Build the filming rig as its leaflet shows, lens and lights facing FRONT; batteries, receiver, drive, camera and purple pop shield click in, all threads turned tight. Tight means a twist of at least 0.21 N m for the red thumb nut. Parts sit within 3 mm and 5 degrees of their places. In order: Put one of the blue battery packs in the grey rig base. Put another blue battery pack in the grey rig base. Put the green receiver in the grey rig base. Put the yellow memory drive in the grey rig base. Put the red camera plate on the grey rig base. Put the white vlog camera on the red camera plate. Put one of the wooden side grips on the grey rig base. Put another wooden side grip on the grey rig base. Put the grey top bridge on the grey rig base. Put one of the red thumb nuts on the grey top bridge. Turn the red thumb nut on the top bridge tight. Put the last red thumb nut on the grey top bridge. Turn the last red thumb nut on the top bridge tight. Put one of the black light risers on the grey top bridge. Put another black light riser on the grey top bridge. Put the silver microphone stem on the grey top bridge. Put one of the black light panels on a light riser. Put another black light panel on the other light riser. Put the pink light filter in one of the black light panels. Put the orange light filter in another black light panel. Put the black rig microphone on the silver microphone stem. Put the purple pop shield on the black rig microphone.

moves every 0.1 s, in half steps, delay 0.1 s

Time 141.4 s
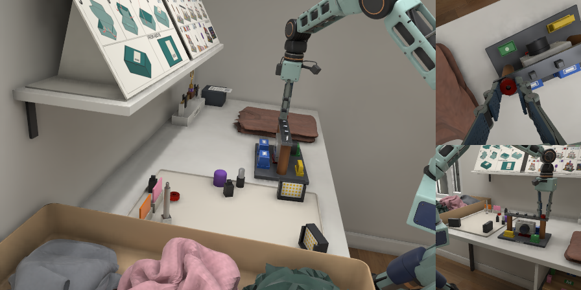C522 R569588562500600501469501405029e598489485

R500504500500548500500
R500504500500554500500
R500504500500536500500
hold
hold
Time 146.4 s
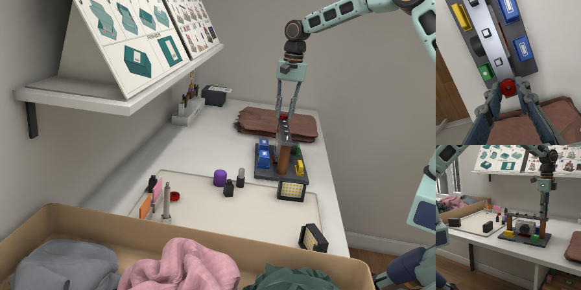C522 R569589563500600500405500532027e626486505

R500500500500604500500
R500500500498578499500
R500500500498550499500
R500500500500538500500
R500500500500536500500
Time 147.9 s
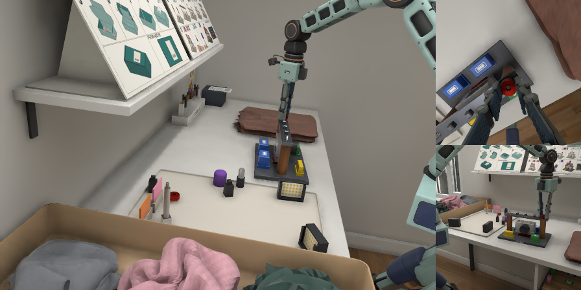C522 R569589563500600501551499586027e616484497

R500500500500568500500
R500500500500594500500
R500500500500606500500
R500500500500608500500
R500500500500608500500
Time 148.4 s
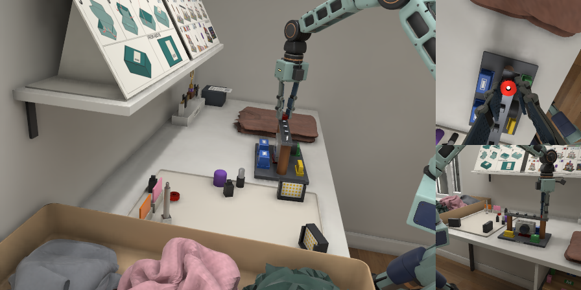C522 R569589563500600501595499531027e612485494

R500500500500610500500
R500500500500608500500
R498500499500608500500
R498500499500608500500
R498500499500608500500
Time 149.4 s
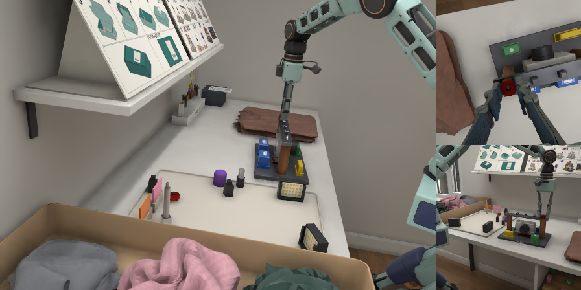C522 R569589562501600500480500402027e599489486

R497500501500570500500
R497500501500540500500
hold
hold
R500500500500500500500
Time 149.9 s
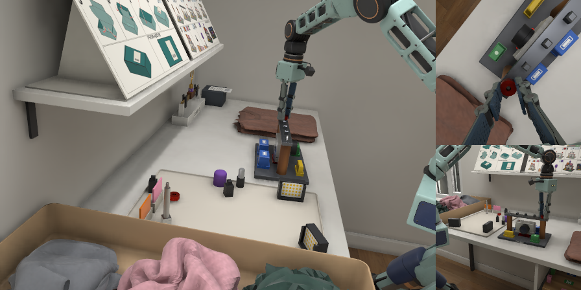C522 R569589562501600500433500426027e596491484

hold
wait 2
R498500499500498500512
R497500501500496500500
R499500502500494500500
R502498501500486500500
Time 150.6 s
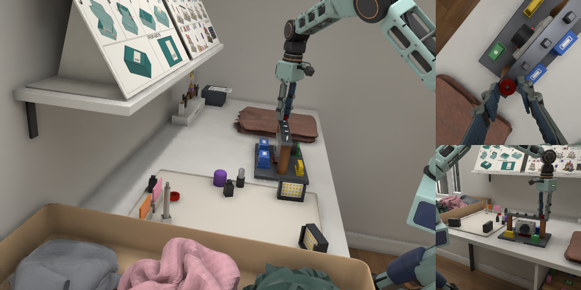C522 R568589562501600500434500425039e596491484

R502498501502464501500
R500498500502438501500
R500500500500412500500
R500500500500392500500
R500500500500386500500
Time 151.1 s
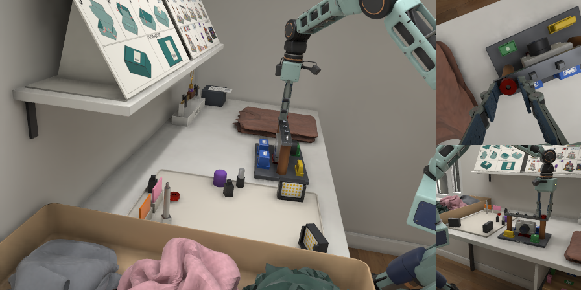C522 R568589563500600501485501401039e599489485

R500500500500384500500
R499500502500384500500
R502500501500386500500
R500500500502382501500
R500500500502384501500
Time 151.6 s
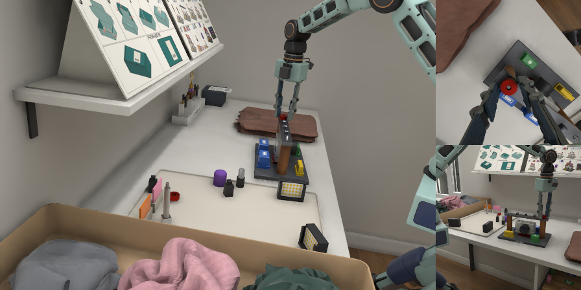C522 R569589563500600501582500442039e606486490

R500500500500384500500
R500500500500386500500
R500500500500384500500
R501500498501384498500
R500500500500384500500
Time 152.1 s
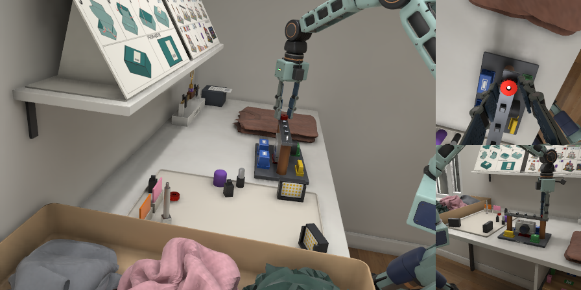C522 R569589563500600501587500549039e613484494

R500500500500386500500
R502500501502384501500
R500500500502384501500
R500500500500382500500
R500500500500382500500
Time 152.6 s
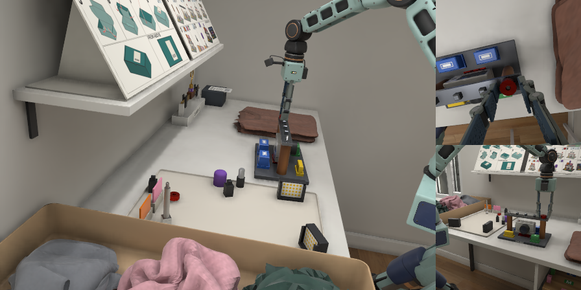C522 R569589563499600501496499600039e619484499

R500500500500382500500
R501500498500384500500
R498502499502386501500
R500500500502384501500
R500500500501382498500
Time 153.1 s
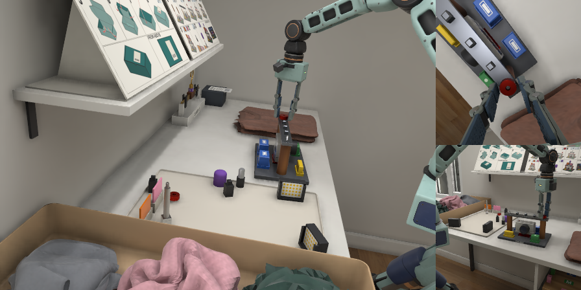C522 R569589563500600500408500540039e625486504

R500500500501388498500
R500500500500402500500
R502500501499426502500
R500500500500458500500
hold
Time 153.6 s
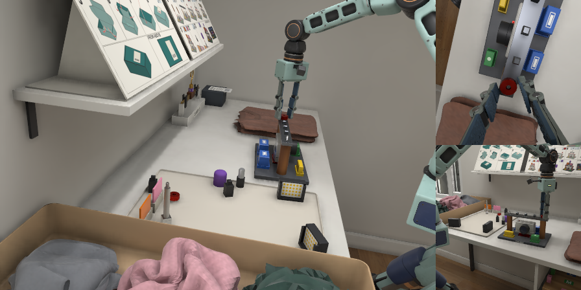C522 R569589563501600500412501453039e631488509

hold
hold
R502502501499502502478
R502502501499508502500
R502500501500544500500
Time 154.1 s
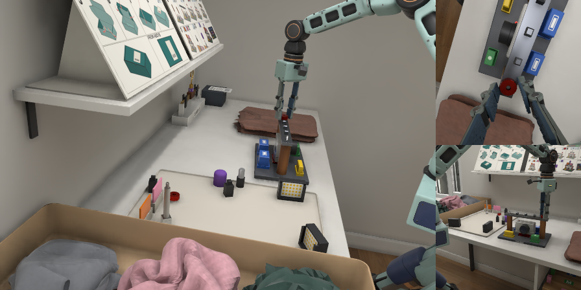C522 R569589563500600500411500454033e631488509

R500500500501580498500
R500500500500596500500
R500500500500600500500
R500500500500600500500
R500500500498600499500
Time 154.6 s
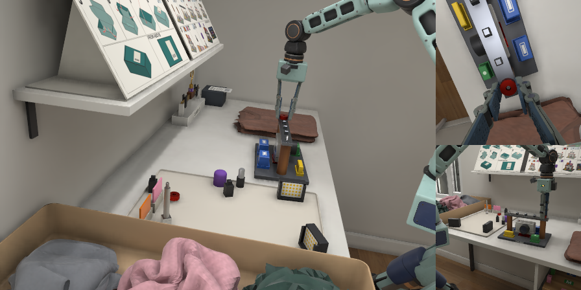C522 R569589563500600500405500530029e627486506

R500500500498600499500
R500500500500598500500
R500500500500580500500
R500500500498560499500
R500500500498550499500
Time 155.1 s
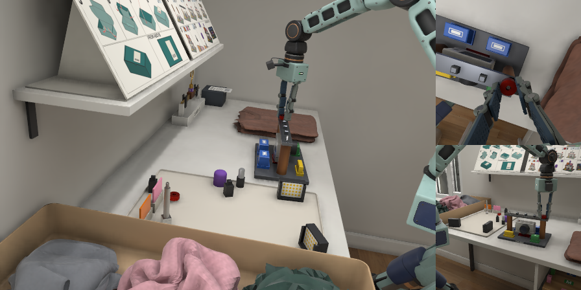C522 R569589563499600500460499592029e622485501

R500500500498548499500
R500500500498550499500
R499500502498550499500
R499500502498548499500
R499500502498550499500
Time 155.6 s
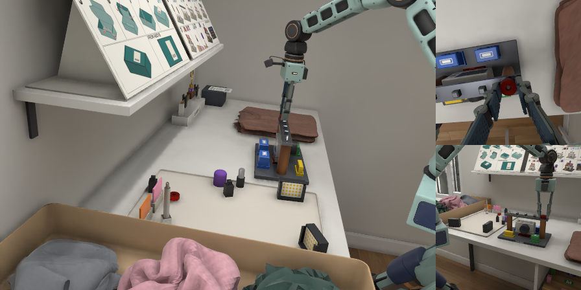C522 R569589563500600501506499600029e619484499

R500500500499550502500
R500500500499548502500
R499500502498536499500
R500500500500484500500
hold
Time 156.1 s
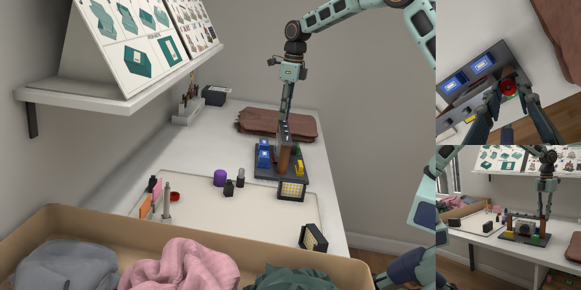C522 R569589563500600500540500592029e617484497

hold
hold
hold
R500500500500510500500
R500500500500520500500
R500500500500516500500
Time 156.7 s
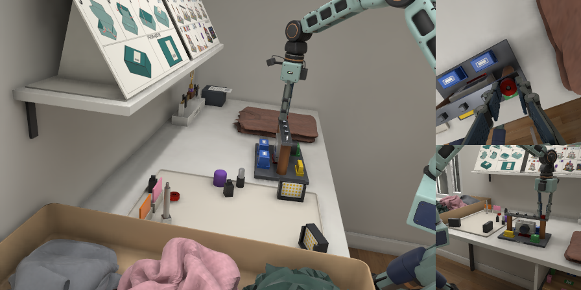C522 R569589563499600501534500594029e618484498

R500500500500508500500
hold
hold
R500500500500504500510
R500500500500502500508
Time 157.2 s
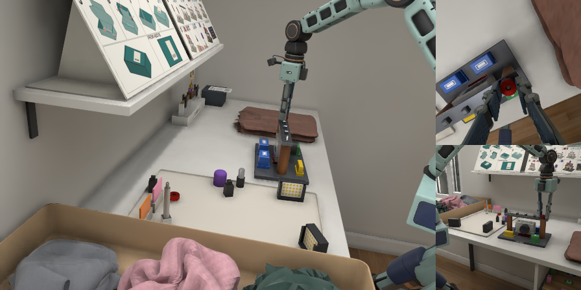C522 R569589563499600501540500592029e617484497

hold
hold
R500488500
R500468500
R491458490
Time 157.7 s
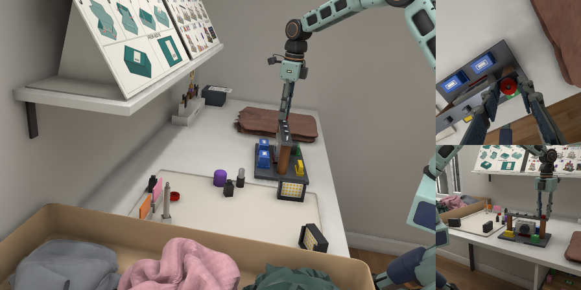C522 R569587563499600501540499592037e617484497

R475468472500498500500
R457482450501496503500
R441500432503492503500
R432510422503492503500
R427518419500492504500
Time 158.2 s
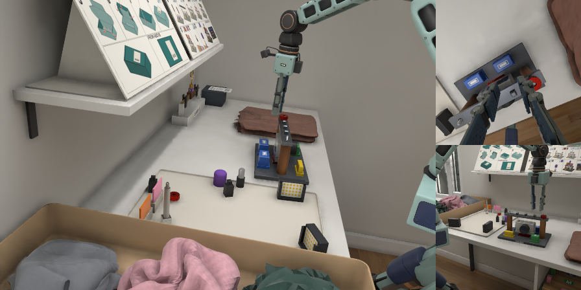C522 R558582550497600502536499593037e617480490

R427522419500492504500
R430526421502492505500
R431528419501492507500
R429528418501492507500
R430528421502492505500
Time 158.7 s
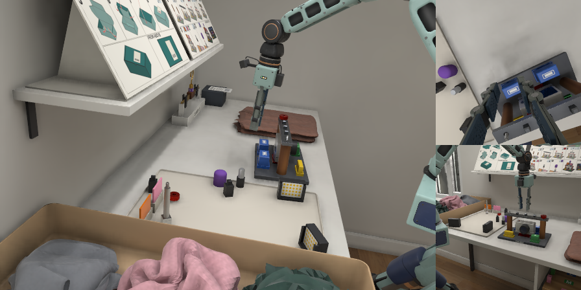C522 R538589528492600503529499596037e610479483

R430530421500492504500
R430530421499492506500
R429528423501492507500
R428528420501492507500
R429530418501492507500
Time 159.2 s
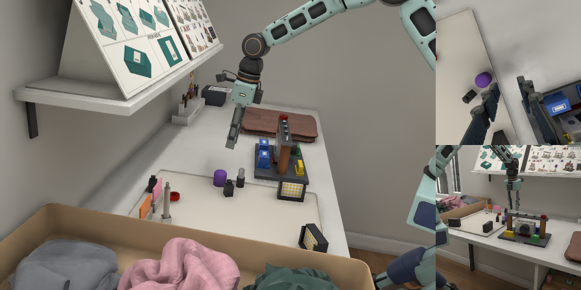C522 R519597506487599504522499598037e600483476

R432530422501492507500
R430528421501492507500
R431528423501492507500
R430528421501492507500
R431530419499492506500
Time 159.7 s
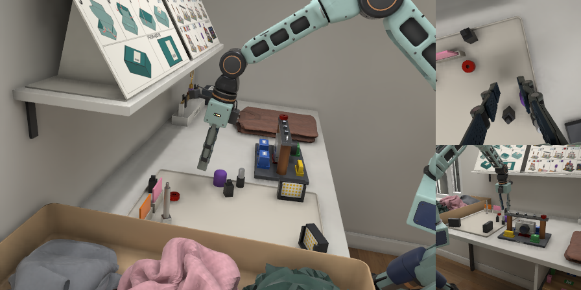C522 R499605484481598504515499599037e588491468

R434530422499492506500
R443530435499492506500
R458528453500494504500
R476522474
hold
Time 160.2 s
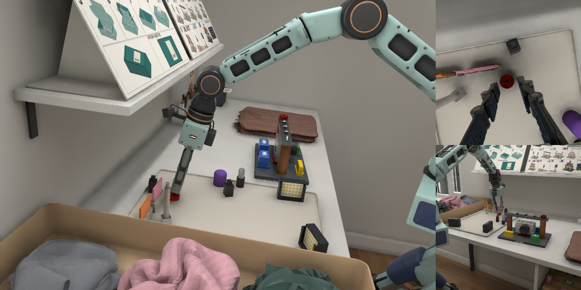C522 R484613466477597503508499600037e578502460

hold
R500498500
hold
R500500500499500502509
hold
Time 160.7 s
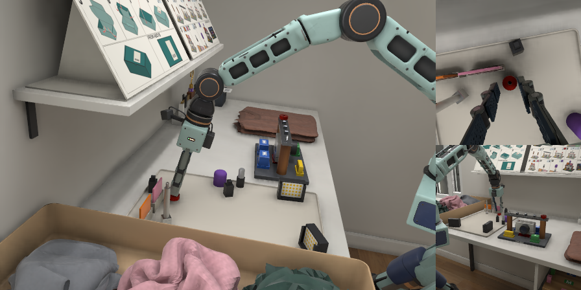C522 R484614466476597503508499600037e577503460

hold
hold
R497504501
R494512504502500501500
R494520504
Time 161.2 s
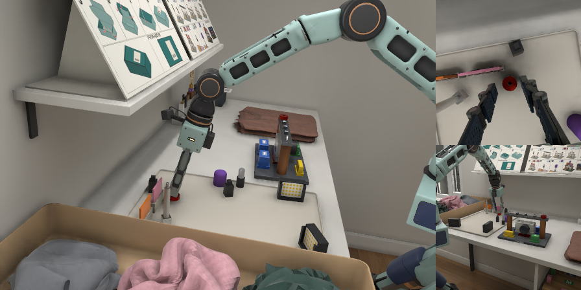C522 R484614466476597502508500600046e577503460

R496522500
R497520501
R500520500
R500516500
hold
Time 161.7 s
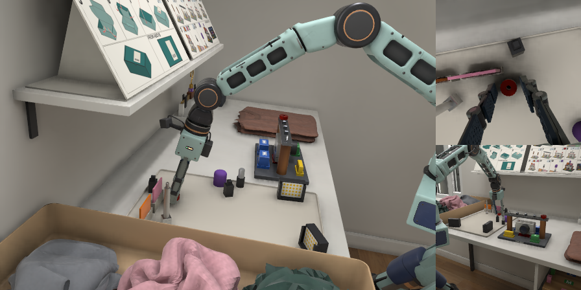C522 R483620466476597503508499600046e575506460

hold
hold
R500500500500500500473
hold
hold
hold
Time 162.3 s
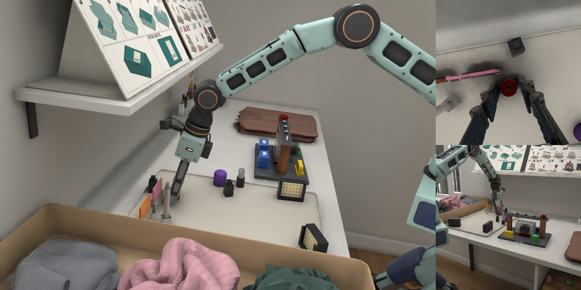C522 R483620466475597503508499600034e575507460

hold
hold
hold
hold
R500488500
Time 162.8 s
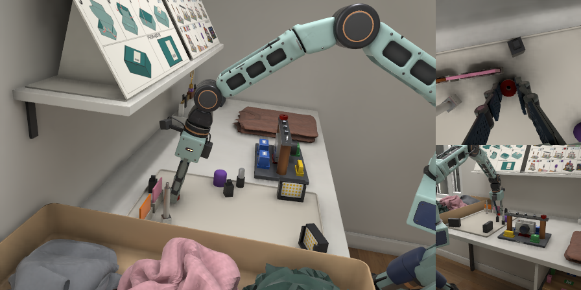C522 R483620466475597503508499600027e575507460

R500468500
R505460498
R516472494
R533490486
R554506478
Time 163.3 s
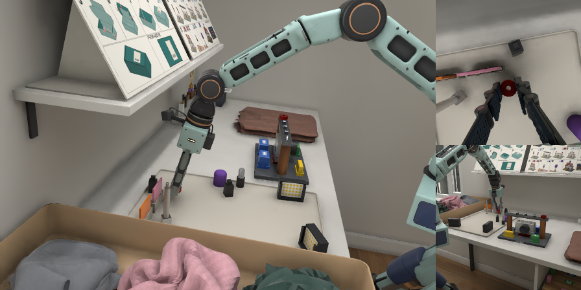C522 R484614466475597503508499600027e578502459

R567512473
R568510471
R554512478
R533520486
R513520495
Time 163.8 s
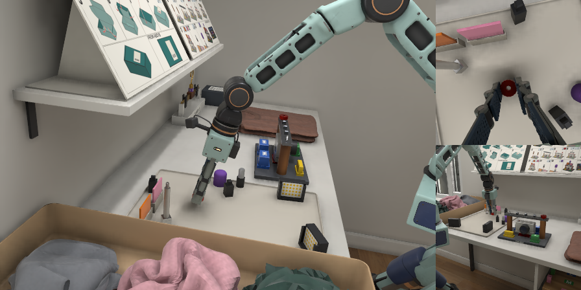C522 R500616459475597503508499600027e585492456

R504512500
hold
hold
R500500500
R501504498498500504500
